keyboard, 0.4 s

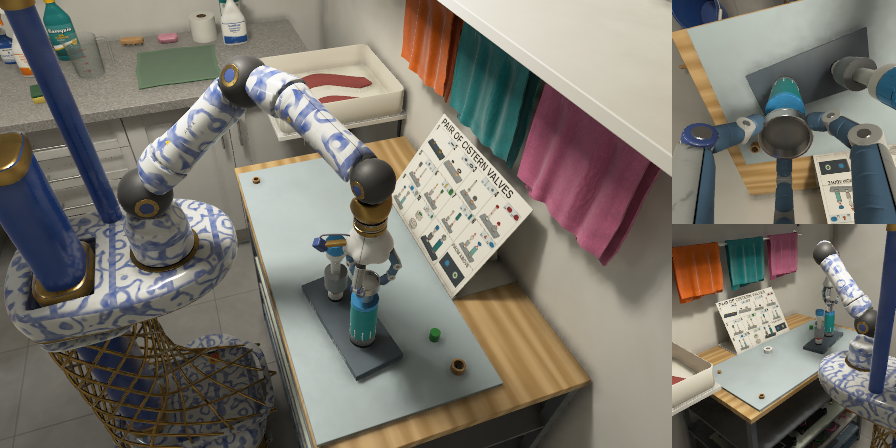R 62 740 602, 0 100 -1, 39 1 92, 48, tips 0 -30 145, 29 17 146, -28 17 146. Base. Camera 1815, 0 70 72, 100 0 0

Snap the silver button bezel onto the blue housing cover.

> a1 f13 s1 x15
